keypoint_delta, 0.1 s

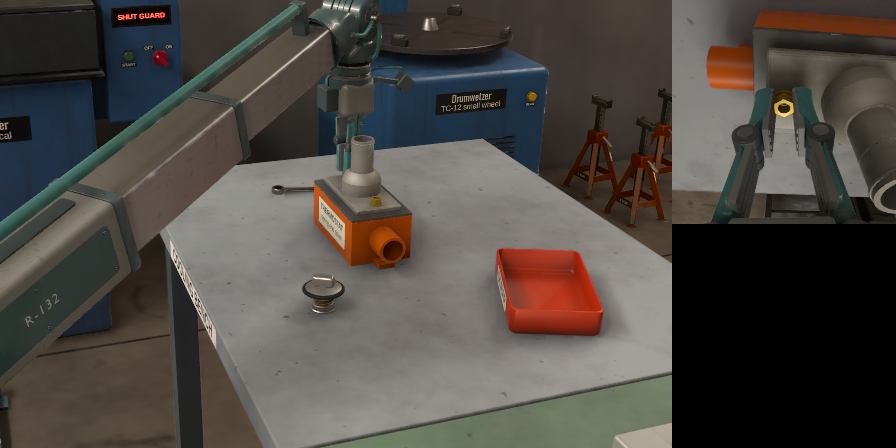R 27 530 1447, 0 100 0, 44 0 -90, 13. Base. Camera 635, 1 40 92, 100 -2 0

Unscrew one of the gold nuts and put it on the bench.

R500500500501500486499500514 B500500500
